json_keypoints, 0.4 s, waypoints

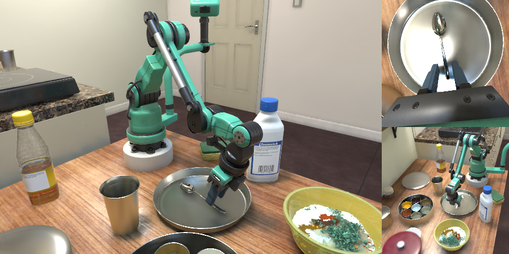R 274 -98 36, -37 8 -92, 20 98 0, 24. Camera 485 -524 396, -50 78 -39, 85 53 -2
{"arm": {"points": [318.7, -107.7, 146.7, 269.4, -119.9, 35.7, 278.3, -76.5, 35.9]}}

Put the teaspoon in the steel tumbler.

{"arm": {"points": [318.5, -107.7, 129.0, 269.4, -119.9, 17.9, 278.3, -76.6, 18.0]}}
